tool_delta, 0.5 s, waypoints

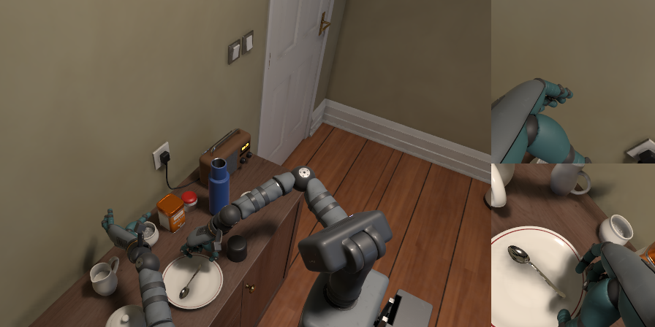R -102 1070 697, 7 99 -11, -98 9 18, 36, tips 15 11 115, 15 81 113, 6 43 74, -10 40 64, -22 41 57. L -321 926 755, 3 24 97, 100 0 -3, 96, tips 15 12 123, 21 -106 124, 4 -106 125, -13 -107 122, -27 -101 104. Camera 1145, 3 68 73, 100 -4 0

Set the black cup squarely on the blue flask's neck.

R413394458494488443531t501479509i500521511m500500500r500500501l501498502 L500501502500500500500t500500500i500500500m500500500r500500500l499497498
